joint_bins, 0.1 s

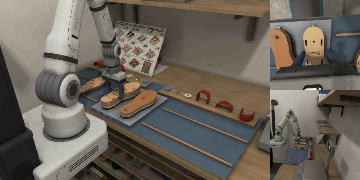R joints -14 24 137 -1 18 15, 402 83 824, 1 0 -100, 0 100 0, 70. Torso joints 465. Base. Camera -320 -633 1390, 68 56 -48, 62 -78 -3

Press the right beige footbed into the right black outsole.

128 125 128 128 131 128 162 128 128 128 128
